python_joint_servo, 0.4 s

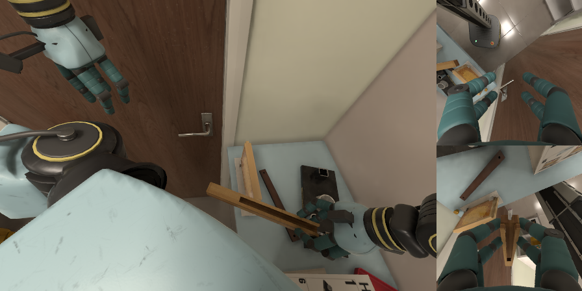R joints 91 57 -97 139 97 -64 -120, 283 -67 1147, -13 39 -91, -95 -33 0, 20, tips 18 -17 130, 19 19 131, -19 19 131, -19 -18 131. L joints 74 141 -35 139 -47 107 108, 168 389 1339, 0 0 -100, -11 99 0, 41, tips 19 29 131, 19 -29 131, -19 -29 131, -19 29 131. Torso joints 886. Base. Camera 105 46 1573, 42 35 -84, 65 -76 0
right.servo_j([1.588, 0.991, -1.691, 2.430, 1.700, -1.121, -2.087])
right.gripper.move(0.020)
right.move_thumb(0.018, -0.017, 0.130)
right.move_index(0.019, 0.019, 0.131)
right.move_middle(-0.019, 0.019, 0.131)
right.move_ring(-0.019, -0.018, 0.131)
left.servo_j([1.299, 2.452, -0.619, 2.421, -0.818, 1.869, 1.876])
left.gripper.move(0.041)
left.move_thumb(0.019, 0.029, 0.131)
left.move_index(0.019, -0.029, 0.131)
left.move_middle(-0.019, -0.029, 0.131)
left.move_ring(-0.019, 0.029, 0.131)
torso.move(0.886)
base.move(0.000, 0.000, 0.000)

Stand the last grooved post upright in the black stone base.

right.servo_j([1.586, 0.998, -1.692, 2.432, 1.701, -1.116, -2.093])
right.gripper.move(0.005)
right.move_thumb(0.018, 0.011, 0.116)
right.move_index(0.019, -0.024, 0.100)
right.move_middle(-0.019, -0.027, 0.097)
right.move_ring(-0.019, 0.025, 0.101)
left.servo_j([1.298, 2.452, -0.622, 2.422, -0.821, 1.865, 1.875])
torso.move(0.843)
base.move(0.000, 0.000, 0.001)
